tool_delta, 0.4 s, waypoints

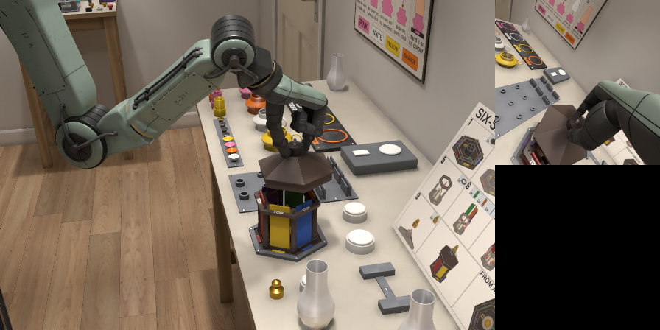R 75 500 1003, 4 100 2, 87 -4 50, 13, tips 19 33 148, 20 77 150, 8 54 76, -13 52 67. Base. Camera 1556, -2 47 88, 100 3 0

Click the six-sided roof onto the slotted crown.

R501480529501501494487t503526492i504475492m500500500r500500500
